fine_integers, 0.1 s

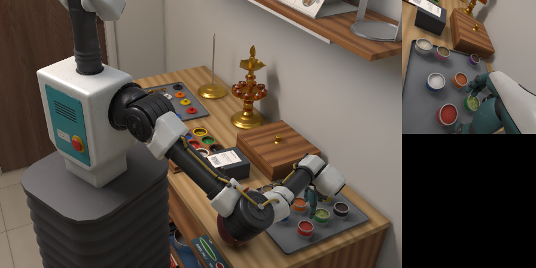R 417 -477 920, 0 1 -100, 85 53 0, 59, tips 15 11 125, 24 85 126, 6 85 125, -10 40 66, -21 39 60. Base. Camera -667 -852 1924, 66 50 -56, 61 -79 2
41729,-47696,92045,-15201,-27477,-85,5910,1518,1075,12459,2360,8466,12568,632,8506,12520,-1013,4017,6623,-2133,3928,5961,0,0,0

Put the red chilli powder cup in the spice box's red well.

41762,-47711,89079,-13118,-28520,-99,6312,1526,752,12445,2357,8598,12562,623,8585,12520,-1019,4034,6669,-2117,3933,6009,-5,17,1
